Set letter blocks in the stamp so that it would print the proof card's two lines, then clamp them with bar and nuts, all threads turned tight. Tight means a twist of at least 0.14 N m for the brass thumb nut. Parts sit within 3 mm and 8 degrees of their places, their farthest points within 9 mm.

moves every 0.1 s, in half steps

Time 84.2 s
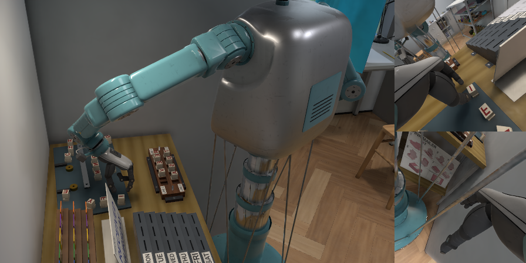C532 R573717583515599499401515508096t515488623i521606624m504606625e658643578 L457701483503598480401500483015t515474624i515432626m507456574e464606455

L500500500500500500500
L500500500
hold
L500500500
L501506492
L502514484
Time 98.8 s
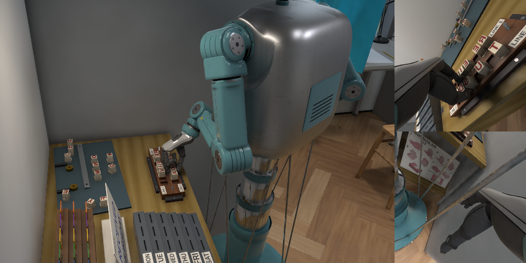C532 R573717583515599499401515508096t515488623i521606624m504606625e658643578 L496705516507596471595502530009t515470624i516436626m507455563e539654468

L502492500t500504500i500496500
L500484500i500497500
L496470497m500501503
L491460495502496500500m500501507
L472468482504488501500t500501500m500502508
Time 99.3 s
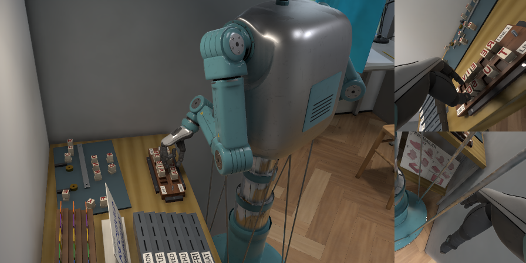C532 R573717583515599499401515508096t515488623i521606624m504606625e658643578 L495698516507596473595502532014t515473624i516432626m507456567e539654467

L452484467506480503500m500501507e482498487
L426494444510468503500m500500502e476498482
L405498431511460506500m499500502e474498486
L398498424511456506500m499500502e473500492
L396498424511456508500e468502497
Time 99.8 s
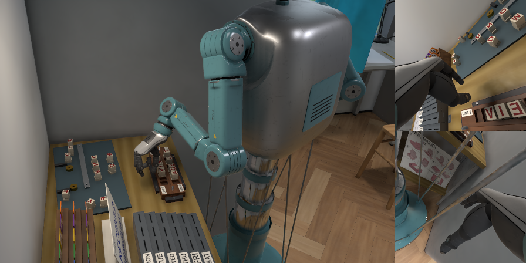C532 R573717583515599499401515508096t515488623i521606624m504606625e658642578 L473697500511598485579501561014t515474624i516432626m506457573e533653464

L396500424511456510500m500499502e463504503
L396500424510456512500e456506508
L396498424510454512500e450506513
L400498424508456513500e443504516
L406498429506458513500e441500515
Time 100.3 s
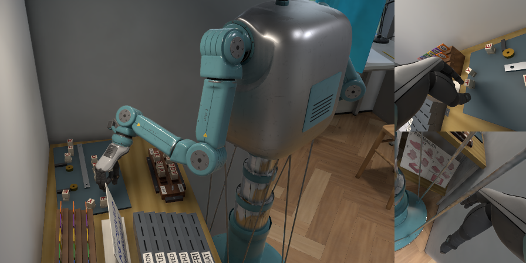C532 R573717583515599499401515508096t515488623i521606624m504606625e658643578 L446697480505600497548500588014t515474624i516432626m506457574e521654467

L417500437504464511500
L442500457503476509500
L469500477501486506500
L489498492
hold
